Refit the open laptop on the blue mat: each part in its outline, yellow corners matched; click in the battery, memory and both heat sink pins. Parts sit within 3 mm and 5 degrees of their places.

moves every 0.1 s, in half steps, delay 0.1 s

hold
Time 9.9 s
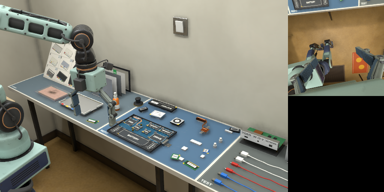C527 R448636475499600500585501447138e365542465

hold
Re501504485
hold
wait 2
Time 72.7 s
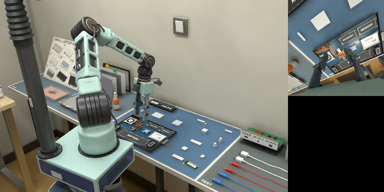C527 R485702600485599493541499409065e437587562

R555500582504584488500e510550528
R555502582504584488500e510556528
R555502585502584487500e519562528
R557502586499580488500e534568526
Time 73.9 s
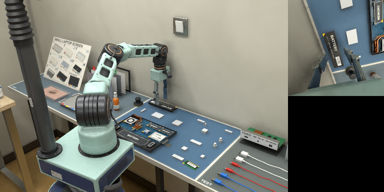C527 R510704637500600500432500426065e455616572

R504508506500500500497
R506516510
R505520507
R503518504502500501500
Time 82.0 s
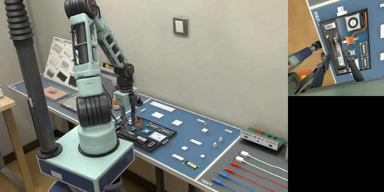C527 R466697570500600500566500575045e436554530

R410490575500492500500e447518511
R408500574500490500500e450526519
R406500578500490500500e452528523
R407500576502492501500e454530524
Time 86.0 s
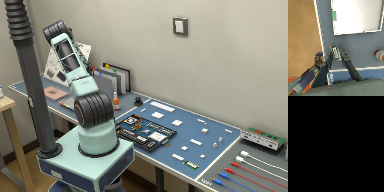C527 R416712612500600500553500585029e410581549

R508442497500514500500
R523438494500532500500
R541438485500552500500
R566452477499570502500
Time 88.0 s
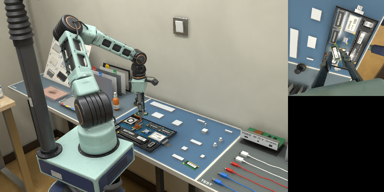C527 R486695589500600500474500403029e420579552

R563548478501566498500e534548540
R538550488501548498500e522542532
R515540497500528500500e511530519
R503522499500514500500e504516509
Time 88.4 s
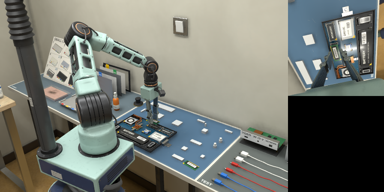C527 R497705586500600500435500424029e427588560

Re499504502
hold
R500500500
R500502500
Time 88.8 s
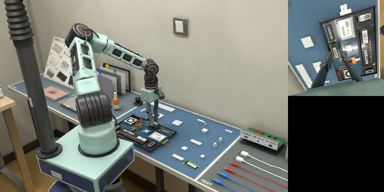C527 R497707586500600500432500426029e427590561

R500508500
R502514501500498500500
R502516501
R500516500
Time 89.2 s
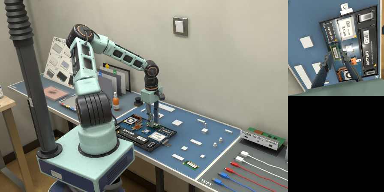C527 R498709586500600500433500426029e428591562

R500512500
R500508500
R500504500
hold
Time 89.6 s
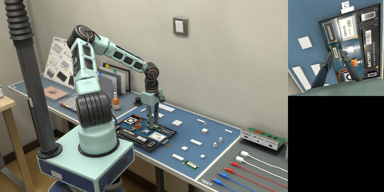C527 R498711586500600500433500426029e428592563

hold
R500502500500500500510
R500502500500500500507
R500502500
hold
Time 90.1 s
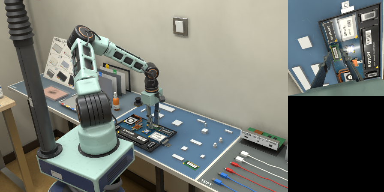C527 R498711586500600500433499426036e428592563

R500494500
R500484500
R500482500
R500488500
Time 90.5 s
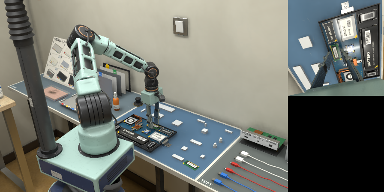C527 R498709586500600500433500426036e428591562

R500494500
hold
hold
R499500502500500500464
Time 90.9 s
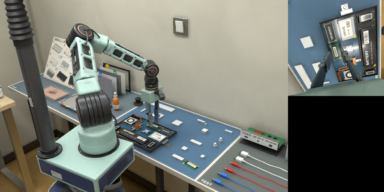C527 R498708586500600500433500426036e428590562

hold
hold
hold
hold
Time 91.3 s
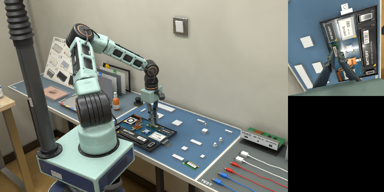C527 R497708586500600500433500426004e428590562

hold
hold
R500502500
R500506500
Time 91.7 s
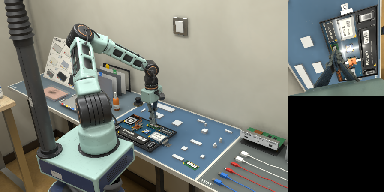C527 R497708586500600500433500426000e428590562

R500512500
R500516500
R500520500e501514507
R501522498e500518509
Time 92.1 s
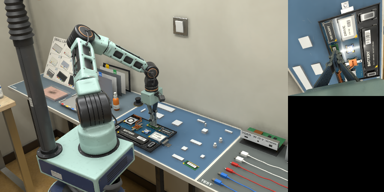C527 R497711586500600500433500426000e428592563

R501526498
R500530500500500500500
R501530498
R501528498
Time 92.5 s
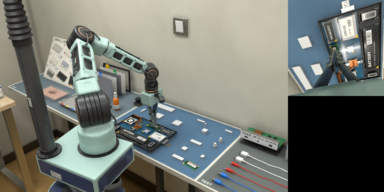C527 R497711586500600501433501426000e428593563

R501520498
R501510498
R501508498
hold
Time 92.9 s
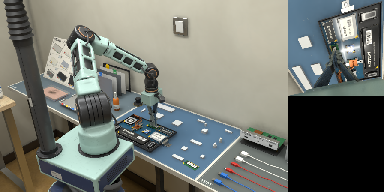C527 R497711586500600501433500426000e428592563

hold
R501494498
R504478493500500500538
R514464473500502500500
R527460448e509470487
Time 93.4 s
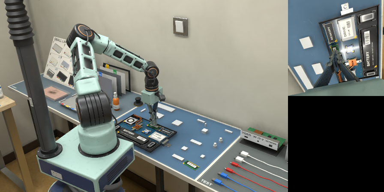C527 R499707583500600501433500426005e429589561

R540474422500502500500e523472490
R548488403500502500500e540474492
R553496397498504499500e552478495
R552498394497504501500e559484499
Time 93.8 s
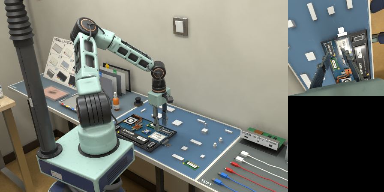C527 R508703564500600501431501427044e436583559

R553500392497504501500e566488498
R553502392498504499500e573490495
R552500394498504499500e575494494
R553500392498504499500e581498492
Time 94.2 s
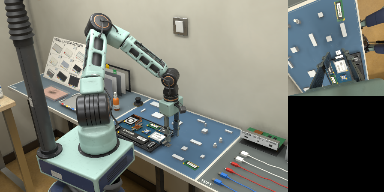C527 R520703541500600501429500429044e452580558

R552502394498504499500e584502489
R550504398498504499500e584504485
R544508410e580510485
R537514424498502499500e570514486
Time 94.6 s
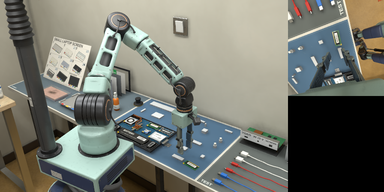C527 R531704519500600501428500431044e471581555

R526522450e554518492
R515524472e533518497
R505516489
hold
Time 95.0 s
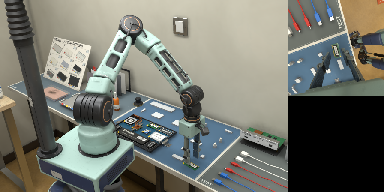C527 R534708511500600500427500431044e479583553

hold
hold
R496516503500504500500
R495530504
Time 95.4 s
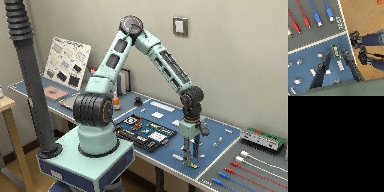C527 R534710512500600500426500432044e480584554

R496532503500502500500
R499524502
R498514499
R500506500
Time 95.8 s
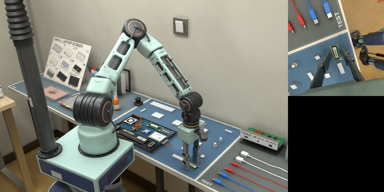C527 R534714512500600500426500433044e482587554

R500506500500500500480
hold
hold
hold
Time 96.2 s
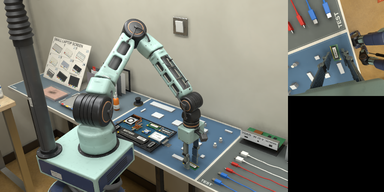C527 R533714512499600500426499433034e483587554

hold
hold
R503506504501500498492
hold
hold
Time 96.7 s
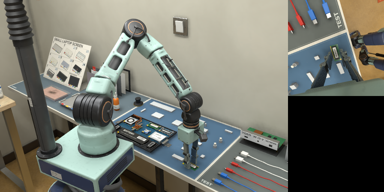C527 R533715511500600500426500433029e483587554

hold
R503506504500500500504
hold
hold
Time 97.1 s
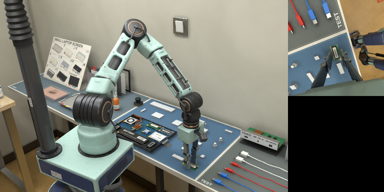C527 R533715511499600500426499433029e483587554

R503488504
R500470509e478482500
R489452530e450472506
R479446559500498500500e426466509
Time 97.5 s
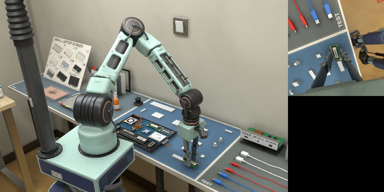C527 R533709515500600500426500433029e477583554

R468462589500496500500e411478515
R460482612500494500500e407492520
R458494620500492500500e412502518
R457500622502492501500e422508516
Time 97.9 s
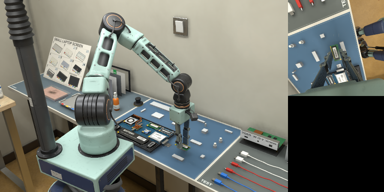C527 R525703537500600499429500430029e457581558

R457502622502494501500e430512514
R456502621502494501500e435516512
R460504608e448518509
R467508591502496501500e464518509
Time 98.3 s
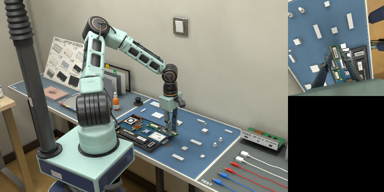C527 R516704563500600499432499427029e442585561

R478516565e482518509
R486520540e492516507
R494514517e498508504
R500502504503500499500e497500501
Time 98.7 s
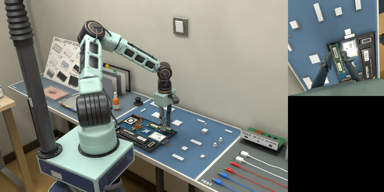C527 R512707572500600499433499426029e439589563

hold
R501500498
R500502500
R499508502499500502500
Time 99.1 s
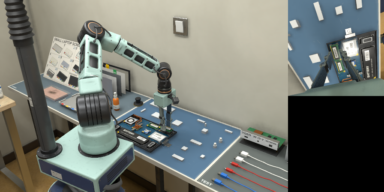C527 R512707572500600500433500426029e439588563

R499514502
R500516500
R500516500
R500514500
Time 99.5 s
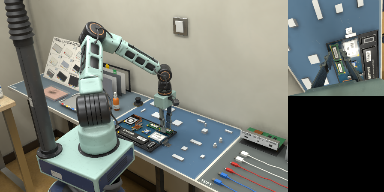C527 R512710573499600500433499426029e440590564

R500510500
hold
hold
R500502500502500501510
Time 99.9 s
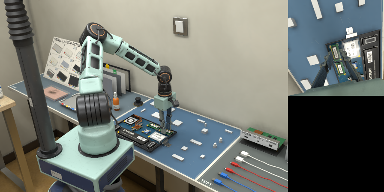C527 R512711573499600500433499426029e441591564

R500502500502500501507
hold
hold
R500494500
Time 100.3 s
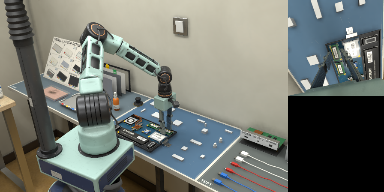C527 R512711573499600501433500426036e441591564

R500486500
R500482500
R500488500498500499500
hold
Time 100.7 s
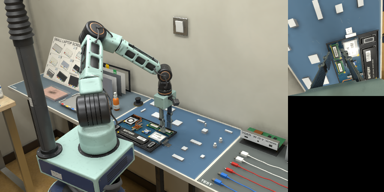C527 R512708573499600500433500426036e440589563

R500500500
hold
R500500500500500500464
hold
hold
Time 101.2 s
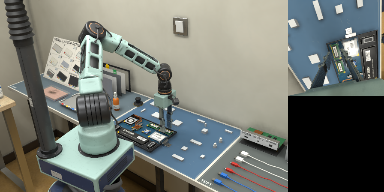C527 R512708573499600500433500426032e440589563

hold
hold
hold
hold
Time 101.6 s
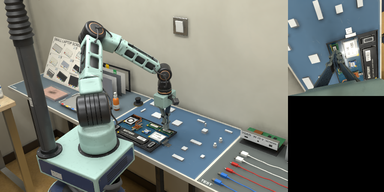C527 R512708573499600500433500426000e440589563

R500504500
R500508500
R500514500
R500518500
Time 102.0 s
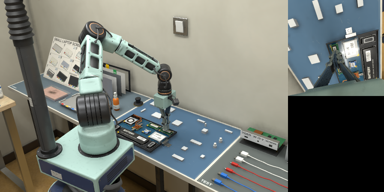C527 R512709573499600500433500426000e441590564

R500522500
R500522500
R500530500e502520510
R500532500
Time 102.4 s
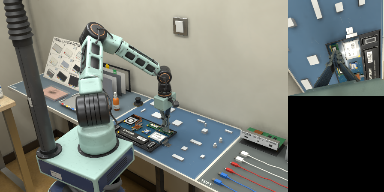C527 R512711573500600501433500426000e441591564

hold
R500526500
R500516500
R501510498
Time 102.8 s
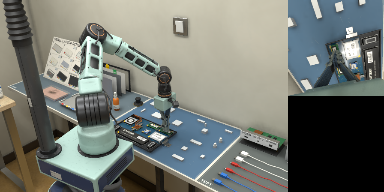C527 R512711573500600501433500426000e441591565

hold
hold
R501494498
R504478497500498500518
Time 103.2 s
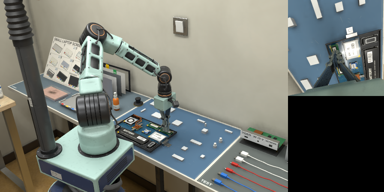C527 R512711573499600500433500426000e441590564

R516462490501488498500
R535458480500474500500
R559468465500454500500e548480491
R578480453498436499500
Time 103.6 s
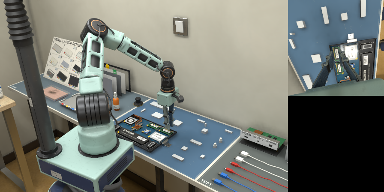C527 R519703568500600501449500414024e446585561

R586492447498426499500
R586498447498418499500
R583500448500416500500e589494480
R582500450500416500500
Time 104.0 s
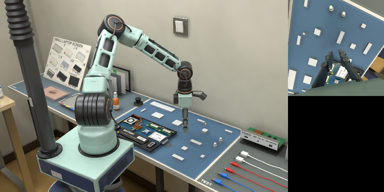C527 R538702557499600500506500400024e465582558

R586500446498416499500
R588500446499420497500
R581502452499432497500e575508469
R569504457500446500500e563514474
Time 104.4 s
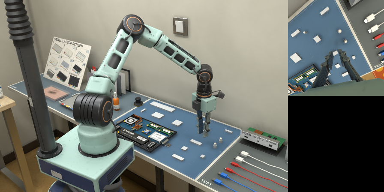C527 R557702545500600500561500420024e484583551

R550508469500466500500
R533510479499480497500
R516506490499490497500
hold
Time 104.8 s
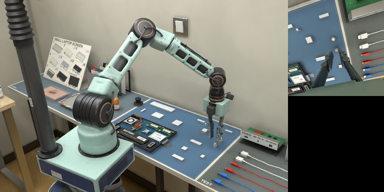C527 R564704541500600500574500433024e492585548

hold
hold
R499516502
R501532503
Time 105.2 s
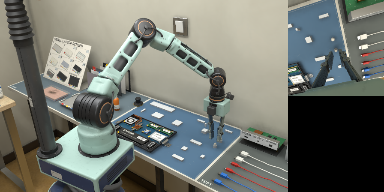C527 R564704541500600500574500433024e491585548

R502536501
R500528500
R500516500
R500508500
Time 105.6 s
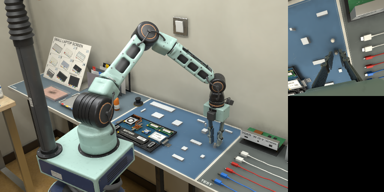C527 R565711541500600499574500433024e494589548

R500502500
hold
R500500500500500500476
hold
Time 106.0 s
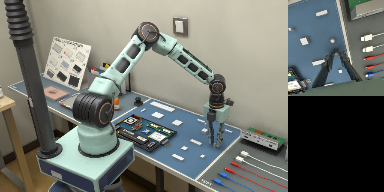C527 R565711541500600500574500433024e494589549

hold
hold
hold
hold
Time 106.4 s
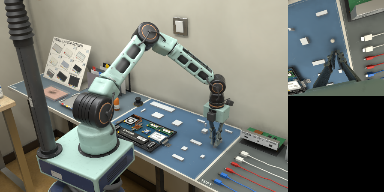C527 R565711541500600499574500433008e494589549

hold
hold
R500484500
R495466502
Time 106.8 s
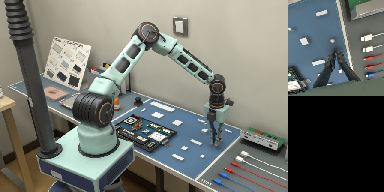C527 R565710541500600500574500433008e494588548

R472454510e467470503
R448454523e444460507
R419468535e428460513
R397484544e417460513
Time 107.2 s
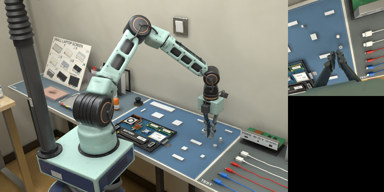C527 R556702544501600500574500433008e487582549

R389496546e416466511
R385500549501500503500e416470506
R388500548e418474503
R390500547e418478498
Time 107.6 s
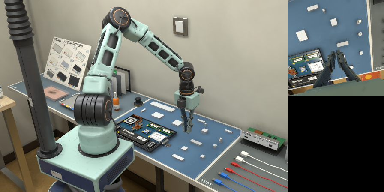C527 R529701556500600500574500433008e463572551

R385502549e415480495
R388502548e419484492
R388500548e421486488
R388500548e420488486
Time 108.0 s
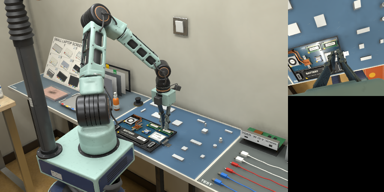C527 R504701566500600500574500433008e444569549

R388500548e423492483
R389502546e426496482
R400504541e436500485
R417506534e451504491
